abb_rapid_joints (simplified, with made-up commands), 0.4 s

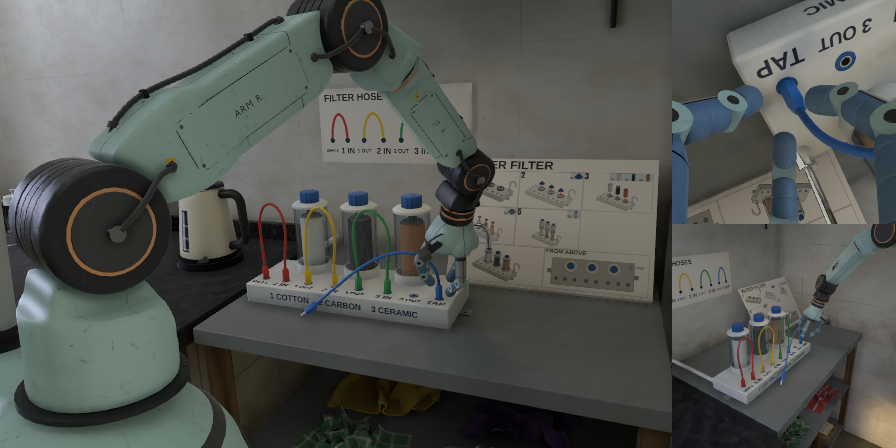R joints 2 53 78 29 40 -87, 642 51 87, 17 30 -94, 43 83 35, 32, tips 0 -24 146, 21 12 146, -20 12 147. Torso joints 318. Base. Camera -201 -547 495, 66 70 -27, 71 -70 -6
MoveAbsJ [2.4,52.7,77.7,29.4,39.6,-87.1], v10, fine, tool0;
g_MoveTo 31.6;
Set_thumb [0.0,-24.0,146.2];
Set_index [20.7,12.1,146.4];
Set_middle [-20.3,11.7,146.6];
Set_torso [318.4];
Set_base [0.0,0.0,0.0];

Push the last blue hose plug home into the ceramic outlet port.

MoveAbsJ [5.1,46.5,87.7,35.5,40.2,-87.8], v150, fine, tool0;
g_MoveTo 32.0;
Set_thumb [0.0,-24.1,146.2];
Set_index [21.4,12.8,146.5];
Set_middle [-20.8,11.8,146.2];
Set_base [0.1,0.0,0.0];
